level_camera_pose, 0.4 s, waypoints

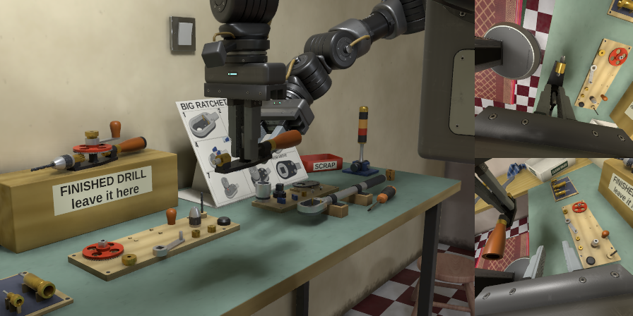R 30 171 852, -51 61 -61, -72 9 69, 34. L 10 132 697, 1 100 0, -77 1 64, 13. Camera 1033, 0 20 98, 100 0 0
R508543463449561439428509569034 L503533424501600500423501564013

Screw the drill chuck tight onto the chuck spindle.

R490550471480595476433505574034 L503533424500600501423499564006
